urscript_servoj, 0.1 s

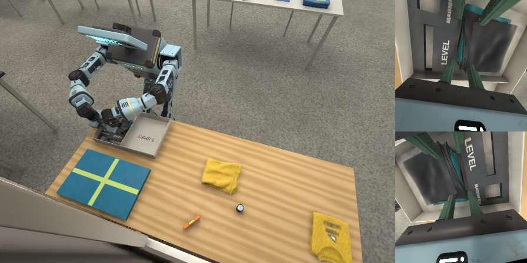R joints 122 9 -84 59 99 -93 -38, 600 -30 59, -16 16 -97, 99 -2 -16, 31. L joints 129 14 -100 64 112 -86 -43, 597 68 55, -17 -13 -98, -99 1 17, 31. Torso joints 315. Base. Camera 1105 800 1136, -51 -18 -84, -31 95 -2
servoj([2.1224, 0.1637, -1.4705, 1.0365, 1.7237, -1.6225, -0.6592]) # right
rq_move(184) # right
servoj([2.2579, 0.2485, -1.7456, 1.1102, 1.9506, -1.5035, -0.7440]) # left
rq_move(183) # left
set_torso([0.315])
set_base([0.000, 0.000, 0.0000])

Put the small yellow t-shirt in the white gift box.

servoj([2.1291, 0.1702, -1.4683, 1.0511, 1.7186, -1.6196, -0.6522]) # right
servoj([2.2673, 0.2575, -1.7441, 1.1303, 1.9420, -1.4947, -0.7341]) # left
